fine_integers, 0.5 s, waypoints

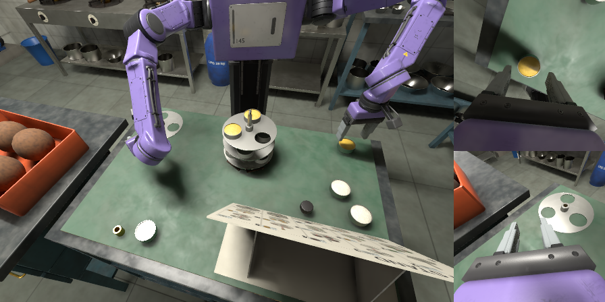R 493 -416 99, -67 -55 -50, -64 77 0, 44. L 493 301 84, 0 0 -100, 8 -100 0, 72. Camera 979 -84 613, -63 -4 -78, -1 100 -5
49291,-41596,9884,7254,-19929,4136,4414,49321,30124,8448,31362,1190,-10,7172

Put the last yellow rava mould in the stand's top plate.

59087,-42682,10354,13680,-17217,7971,4414,49350,30143,8409,31369,1191,-14,7172
